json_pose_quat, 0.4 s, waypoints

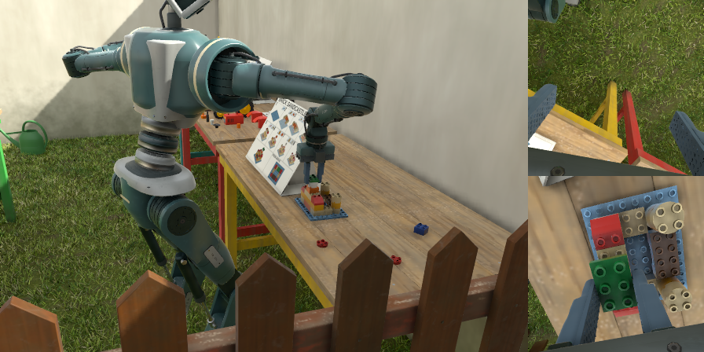R 382 -212 107, 4 6 -100, 91 -41 1, 32. L 199 432 282, 0 0 -100, -1 100 0, 110. Base. Camera -590 -1148 653, 59 72 -37, 78 -63 2
{"right": {"position": [0.382, -0.212, 0.107], "rotation": [0.017, -0.839, -0.542, -0.032], "gripper": 0.032}, "left": {"position": [0.199, 0.432, 0.282], "rotation": [0.001, 0.004, -1.000, -0.001], "gripper": 0.110}, "base": [0.000, 0.000, 0.000]}

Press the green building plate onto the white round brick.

{"right": {"position": [0.381, -0.213, 0.111], "rotation": [0.020, -0.839, -0.543, -0.027], "gripper": 0.000}, "left": {"position": [0.199, 0.432, 0.283]}}
